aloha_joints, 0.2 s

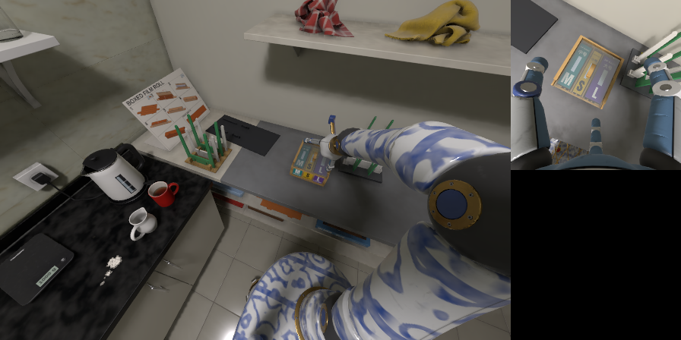R joints -8 9 7 120 -17 9 122, 579 125 1034, 66 14 -73, 2 -99 -17, 142, tips 0 -82 147, 71 41 146, -71 41 146. Torso joints 507. Base. Camera 9 181 1525, 57 25 -78, 40 -92 0
[-0.144, 0.158, 0.114, 2.093, -0.292, 0.152, 2.133, 1.00, 0.000, -0.082, 0.147, 0.071, 0.041, 0.146, -0.071, 0.041, 0.146, 0.507, 0.000, 0.000, 0.000]

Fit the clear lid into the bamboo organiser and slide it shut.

done
